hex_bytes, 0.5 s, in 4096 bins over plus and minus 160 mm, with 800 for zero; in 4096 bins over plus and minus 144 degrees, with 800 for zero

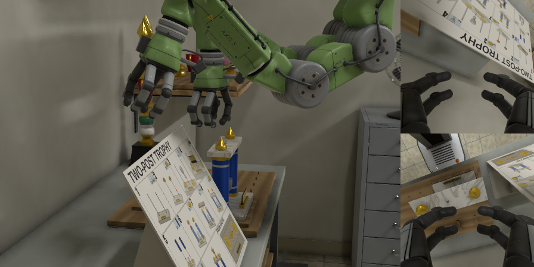R 27 272 1461, 0 100 -1, -47 -1 -88, 34, tips 18 -25 130, 18 25 130, -18 24 131, -18 -24 130. L -116 187 1163, -38 92 -12, 31 1 -95, 54, tips 18 35 134, 18 -35 134, -18 -34 134, -18 35 134. Base. Camera 1270, 0 19 98, 100 0 0

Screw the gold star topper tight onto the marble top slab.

8008008008008008000008005A18C8800A688C9800A718D38005908CA80080080080080080091E800800800800800800800800800800800800800800800
